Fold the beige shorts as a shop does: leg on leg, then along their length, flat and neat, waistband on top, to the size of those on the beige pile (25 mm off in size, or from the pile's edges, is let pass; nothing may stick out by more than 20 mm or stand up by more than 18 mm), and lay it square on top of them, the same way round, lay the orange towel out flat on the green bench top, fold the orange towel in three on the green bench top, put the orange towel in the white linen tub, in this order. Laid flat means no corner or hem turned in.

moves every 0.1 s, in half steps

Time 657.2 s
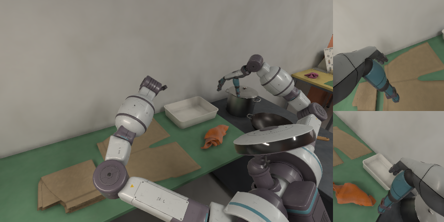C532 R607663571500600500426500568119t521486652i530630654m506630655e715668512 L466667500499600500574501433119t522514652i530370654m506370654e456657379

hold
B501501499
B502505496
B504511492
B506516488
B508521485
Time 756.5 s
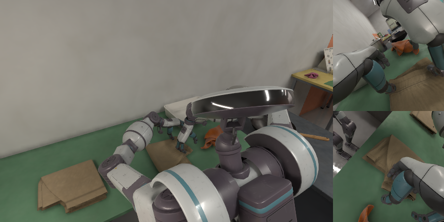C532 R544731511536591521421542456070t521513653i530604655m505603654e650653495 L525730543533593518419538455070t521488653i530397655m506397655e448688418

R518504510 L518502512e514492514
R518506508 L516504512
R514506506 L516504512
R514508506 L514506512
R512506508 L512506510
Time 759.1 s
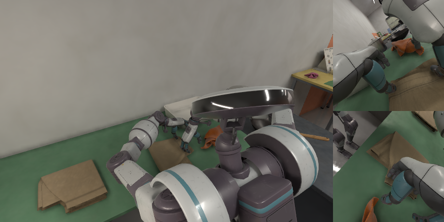C532 R551732515536591521420542456071t521513653i530604654m506605655e656652492 L532731548532593518419537455071t521489654i530397655m506397655e456687423

R500468500i500500501 L500468500
R500466500i500499500m500499499 L500466498e488480504
R500468500t500501500i500498500m500498499 L498468498498498502500t500501500i500501500m500501500
R498468498500500502500t501503500i500499500 L496468498496490506500m500501500
R496470496498500504500t501509500i500496500m500497500 L494468492492480510500t500495500i500504500m500502500
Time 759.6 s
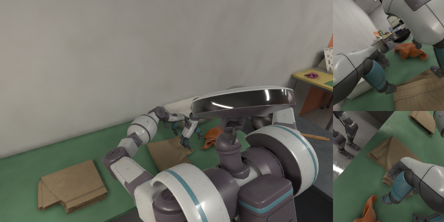C532 R550724515535591521420541456069t521514653i530603655m506604654e657649492 L531723547529594518420534450071t521489654i530397655m506397655e452682424

R494470496496500506500t500502500i500498500m500497500 L484466482490476512500t500501499i500501500
R490470494t500505500i500496500 L476464474490474512500t500497499i500503500m500503500
R484470492498500504500t500498500i500499500 L469468466490474512500t500500499i500501500m500501500
R480470490498500506500t500502500i500498500m500499500 L463468461488474514500t500492500i500506500m500503500e442432481
R480470490496500506500t500507499i500495499m500497499 L457466457488474514500t500499500i500501500m500502500e444432479
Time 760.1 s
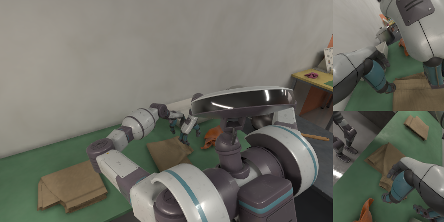C532 R546716512531593518418536455061t521518653i530599655m506601655e657648492 L523714539514598514432520429062t522484653i530402655m506400655e437667420

R480472488496500504500t500499500i500499500m500499500e492488506 L459466457490476512500t500499500i500501500m500501500e452440477
R488484492498500502500t500498500m500498500 L472480472494486506500t500499500m500501500
R494494496 L488494490496494502500
L500504500
hold
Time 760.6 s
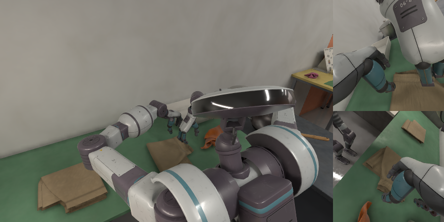C532 R544713511529594517418534454060t521518653i530598655m506598654e656646493 L518711534509599511438514423060t522482653i530402655m506402655e430659416

hold
hold
L500498498
hold
hold
hold
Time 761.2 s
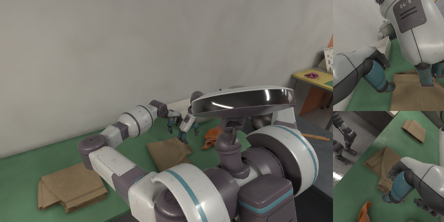C532 R544713511529594517418534454060t521518653i530598655m506598654e656646493 L518710534509599511438514423060t522482653i530402655m506402655e430659417

B500500504
B500503517
L500500500 B501506535
B501509552
B501511563
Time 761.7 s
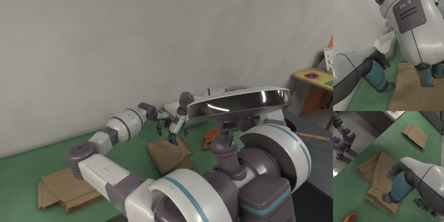C532 R523713507527594520423534445060t521518653i530598655m506598654e641646499 L495711526507599512447514416060t522482653i530402655m506402655e423659404

B501512567
B501511564
B500509555
B500507541
B500504523
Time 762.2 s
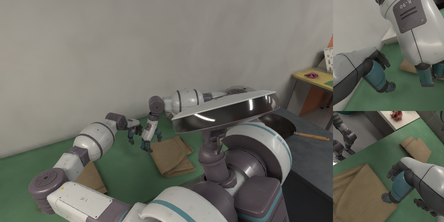C532 R487713492523594525436534432060t521518653i530598655m506598654e601646509 L456710506506599513465515408060t522482653i530402655m506402655e409659369

hold
hold
hold
hold
hold
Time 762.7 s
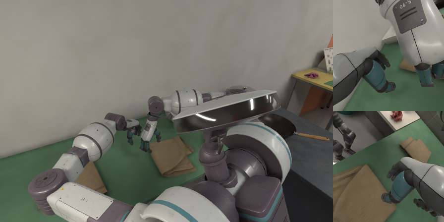C532 R487713492523594525436534431060t521518653i530598655m506598654e599646509 L456710506505599513465514407060t522482653i530402655m506402655e408659367

hold
hold
hold
hold
hold
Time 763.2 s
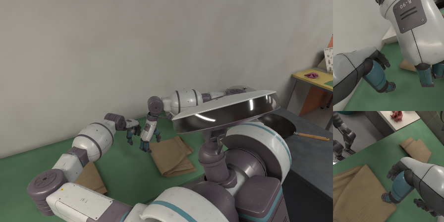C532 R487713492523594525436534431060t521518653i530598655m506598654e599646509 L456711506505599513465514407060t522482653i530402655m506402655e408659367

R510498508498502502500t500501500i500498500m500499500 L482496478498488500500t500499500i500501500m500501500
R522496518498504502500t500504500i500497500 L465492455496476500500t500496500i500503500m500502500
R528494522498506502500t500501500i500498500 L457488443496470500500t500499500i500501500
R526494520498506502500t500503500i500498500m500499500 L461488443496470500500t500497500i500502500
R524496524496506504500t501512499i500492499m500495500 L463490447496470500500t500488499i500508499m500505499e477486450
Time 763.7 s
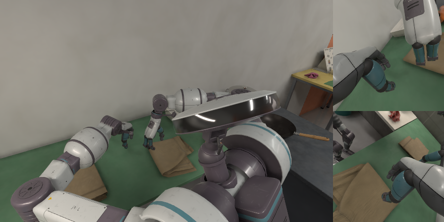C532 R492712496522595523433532433056t522520653i530596655m506597654e605645508 L448708495503599512484512402056t522480653i530404655m506403655e403657356

R522496524496506504500t500502500i500496500m500497500 L467492451494472500500t500498500i500503500m500503500e481486456
R520496524498506502500t500501500m500499500 L471492454494472500500t500498500i500502500e485490462
R518496522498506502500t500504500i500496500m500497500 L477494454494470502500t500495500i500505500m500504500e487494466
R516496522498506502500t499500500i500499500 L481494456494470502500t500500501i500501500m500502500e488494470
R514498522496506502500t500504500i500496500m500498500 L485494458494472500500t500496500i500504500m500502500e490494476
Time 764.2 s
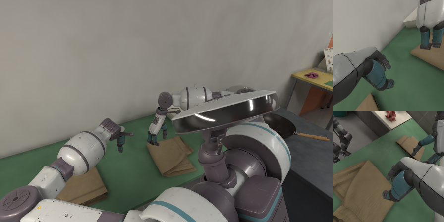C532 R497711502520596519428528436043t522527653i530589655m506592654e613644506 L440706481500600508513508401042t522473653i530411654m506409654e399655346

R508498520496506502500t499499500i500501500m500499500 L491494462494472500500t500502500i500499500m500501500
R506500518498506502500t500501500i500499500m500497500 L495498464494470502500t500499500i500501500m500502500
R502498516498504504500t500504500i500497500m500498500 L503498468496470502500t500499500m500501500
R500500516498504504500t500501500i500499500m500499500 L508498470496472500500t500494499i500504499m500501499
R496500516498506502500t500501500i500499500 L514498470496470500500t500499500i500500501m500501500
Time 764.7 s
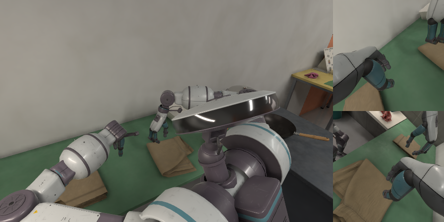C532 R498711507519597515424524439039t522529653i530587655m506590654e615644506 L440705472499600504539504408038t522470653i530413654m506411654e398655342

R494500516498506502500t500498500i500501500m500499500 L520500470496470500500t500501500i500500501
R490500516498506504500i500501500 L526502470496470498500i500499501e506500516
R490502518498506504500 L528502470496468498500
R488502520498506504500 L532502471496468500500
R488504522498506502500 L536504469496470500500
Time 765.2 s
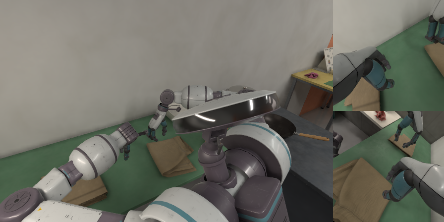C532 R495711511517598512420521443040t522528653i530588655m506589654e614645506 L447706464500600502564502423040t522472653i530412655m506411654e399657346

R488502524498506502500 L538504471496470498500
R488502524498506504500 L538504473496468498500e513508534
R486502524500506504500 L540504473496468500500
R486502524500506504500 L540502475496470500500
R488504522498506502500 L542504479496470498500e521514544
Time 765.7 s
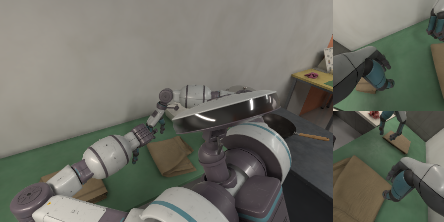C532 R492712518515598510417518447040t521528653i530588655m506589654e612646506 L457706457501600501583500444040t522472653i530412655m506411654e402660354

R490504520498506502500 L540506483496468498500e519496550
R490504518498506504500e496496502 L538506487496468498500e519480554
R492504516498506504500 L538506491496470498500e519472554
R494504512500506504500 L536504497496470500500e523466558
R496506508500506502500 L534506501496470500500e525468558
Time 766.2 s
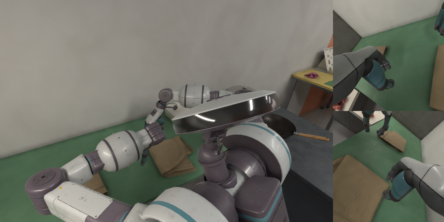C532 R489713521513599507414515452040t522528653i530588655m506589654e611646507 L467708454503600500595498470040t522472653i530412655m506411654e407656366

R496508506498504502500 L534508509496470498500e527472556
R494510502498504502500 L538512515496472496500e531474558
R490512500500504502500 L546514523498472496500e535466565
R488514496500504502500 L554520525500474496500e545462571
R486516494500504502500 L560522529500474498500e549456573
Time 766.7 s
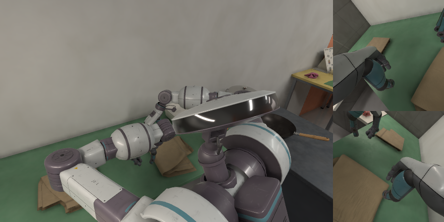C532 R487716521512599506412513455040t522528653i530588655m506589654e610647507 L479712459506600501600494495040t522472653i530412655m506411654e416648382

R484518494500504500500 L562526531500474498500e557454575
R484522492500504500500 L561528533500474496500e559456571
R482520492500504502500 L559528533500474496500e557486561
R484522492500504502500 L556528529500474496500e555550547
R486522494 L550528525500474496500e547578533
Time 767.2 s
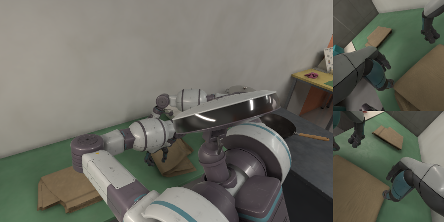C532 R483721520511599505410513458040t522528653i530588655m506589654e607649507 L493718467508600502598492517040t522472653i530412655m506411654e431645399

R490520496500504500500 L540526521500472496500
R492518496 L530524516500474498500
R494518498500502502500 L520520510500482498500
R496518498 L516518506500490498500
R498516500 L510516504502494498500
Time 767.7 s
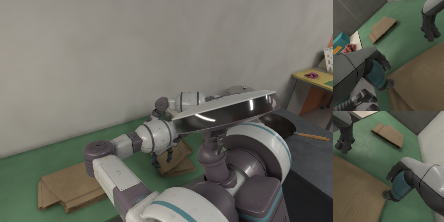C532 R481726519511599505409512460040t522528653i530588655m506589654e605651507 L501725471510599504593489536040t522472653i530412655m506411654e439656404

R498516500 L508518502502494498500
R500518500 L506516502502494498500
R500516500 L504514502500494498500
R500510500
hold
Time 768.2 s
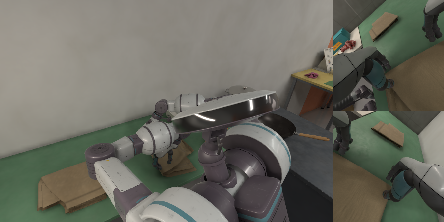C532 R481730519511599505409512460040t522528653i530588655m506589654e605653507 L502728471511599505591488540040t522472653i530412655m506411654e440659404

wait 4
L500502500
hold
hold
hold
R500504500 L496504502
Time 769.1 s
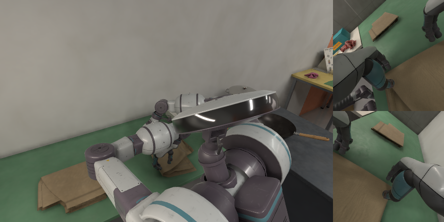C532 R481730519511599505409512460040t522528653i530588655m506589654e605653507 L502728471511599505591488540040t522472653i530412655m506411654e440660404

R500510500 L492510504
R500512500 L490512504
R500512500 L492512504
R500512500 L494512504
R500512500 L498512502
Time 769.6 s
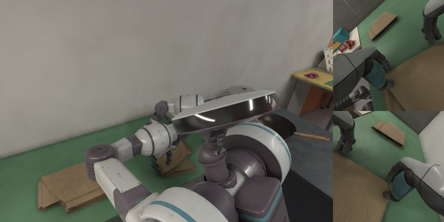C532 R481733519511599505409512460040t522528653i530588655m506589654e604654507 L500731472511599505591488540040t522472653i530412655m506411654e440661404

R500512500 L500512500
R500512500 L500512500
R500512500 L500512502e502498502
R498512500 L498512502
R500512500 L498512500
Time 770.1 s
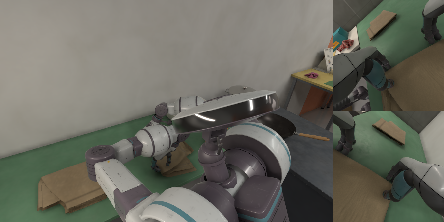C532 R481736519511599505409512460040t522528653i530588655m506589654e604655507 L500734472511599505591488540040t522472653i530412655m506411654e440661404

R500514500 L500514500
R500512500 L500512500e504516498
R500512500 L500512500e502524494
R500512500 L500514500e504530492
R500512500 L500514500e504530494
